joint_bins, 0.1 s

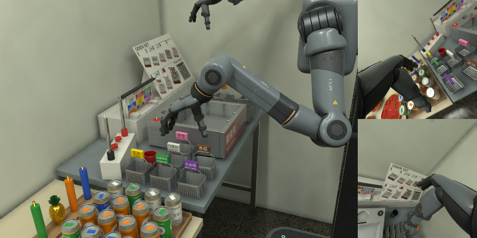R joints 91 80 -82 125 55 -85 101, 602 -222 503, 19 -5 -98, 83 -52 19, 96, tips 17 -13 122, 29 106 123, 6 107 125, -13 40 66. L joints -17 22 25 136 37 -88 -4, 397 428 288, 0 0 -100, -100 0 0, 96, tips 17 13 122, 29 -106 123, 6 -107 125, -18 -107 121. Torso joints 786. Base. Camera 3 1278 741, 40 -82 -40, -91 -42 -5

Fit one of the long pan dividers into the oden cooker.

132 131 123 128 142 117 146 255 128 128 128 128 128 128 128 128 128 128 128 128 128 128 128 128 128 128 128 255 128 128 128 128 128 128 128 128 128 128 128 128 128 128 128 128
